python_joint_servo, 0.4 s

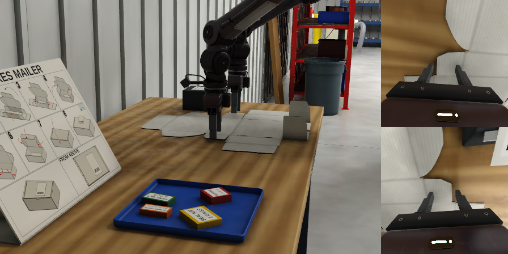R joints 72 17 -107 46 -59 6 122, 583 -165 26, 0 8 -100, 1 -100 -8, 55. L joints 77 19 -118 51 -53 13 130, 580 178 27, 0 -9 -100, 2 -100 9, 55. Torso joints 839. Base. Camera 258 1650 400, 25 -94 -23, -96 -26 0
right.servo_j([1.259, 0.300, -1.871, 0.811, -1.033, 0.110, 2.130])
right.gripper.move(0.055)
left.servo_j([1.338, 0.324, -2.059, 0.894, -0.927, 0.221, 2.274])
left.gripper.move(0.055)
torso.move(0.839)
base.move(0.000, 0.000, 0.000)

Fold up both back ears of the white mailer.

right.servo_j([1.228, 0.256, -1.878, 0.739, -1.012, 0.122, 2.113])
left.servo_j([1.299, 0.282, -2.062, 0.827, -0.910, 0.229, 2.263])
